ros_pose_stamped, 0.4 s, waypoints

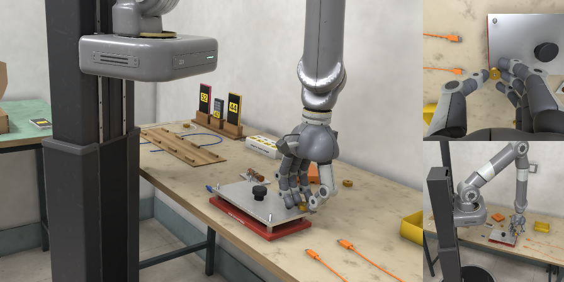R 429 75 65, 0 0 -100, -86 51 0, 23, tips 0 -21 175, 30 17 176, 0 25 179, -30 17 176. Base. Camera 626 -799 458, -43 86 -30, 89 46 5
pose: {position: {x: 0.4292, y: 0.0754, z: 0.0651}, orientation: {x: 0.495, y: -0.869, z: -0.001, w: 0.000}}
gripper: {position: 0.0225}
thumb: {thumb_x: 0.0000, thumb_y: -0.0211, thumb_z: 0.1745}
index: {index_x: 0.0303, index_y: 0.0173, index_z: 0.1764}
middle: {middle_x: 0.0000, middle_y: 0.0247, middle_z: 0.1786}
ring: {ring_x: -0.0303, ring_y: 0.0169, ring_z: 0.1764}
base: {forward: 0.0000, left: 0.0000, turn_left: 0.000}

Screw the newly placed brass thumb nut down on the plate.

pose: {position: {x: 0.4274, y: 0.0749, z: 0.0650}, orientation: {x: 0.078, y: -0.997, z: -0.001, w: 0.000}}
gripper: {position: 0.0077}
thumb: {thumb_x: 0.0000, thumb_y: -0.0151, thumb_z: 0.1726}
index: {index_x: 0.0303, index_y: 0.0163, index_z: 0.1764}
middle: {middle_x: 0.0000, middle_y: 0.0152, middle_z: 0.1756}
ring: {ring_x: -0.0303, ring_y: 0.0159, ring_z: 0.1764}
